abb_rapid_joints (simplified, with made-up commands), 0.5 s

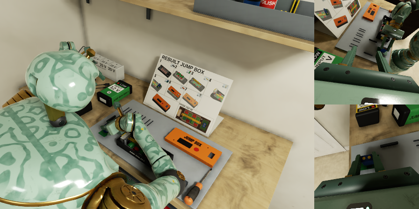R joints 59 -3 -73 88 -131 60 -38, 372 248 60, -10 82 -57, 99 12 0, 31. L joints 34 46 23 93 161 -150 -172, 453 402 202, 25 -77 -58, -95 -30 0, 54. Torso joints 286. Base. Camera -56 -440 804, 59 52 -61, 69 -72 5
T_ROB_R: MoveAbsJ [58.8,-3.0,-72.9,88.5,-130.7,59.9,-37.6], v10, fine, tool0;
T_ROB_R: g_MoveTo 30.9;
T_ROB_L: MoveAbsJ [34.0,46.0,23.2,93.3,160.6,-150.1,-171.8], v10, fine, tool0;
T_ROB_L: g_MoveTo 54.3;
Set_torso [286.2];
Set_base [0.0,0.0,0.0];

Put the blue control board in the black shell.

T_ROB_R: MoveAbsJ [62.5,-1.9,-71.3,92.8,-130.6,63.6,-34.3], v80, fine, tool0;
T_ROB_R: g_MoveTo 22.9;
T_ROB_L: MoveAbsJ [34.0,46.0,23.2,93.4,160.6,-150.1,-171.7], v10, fine, tool0;
Set_base [0.1,0.0,0.0];
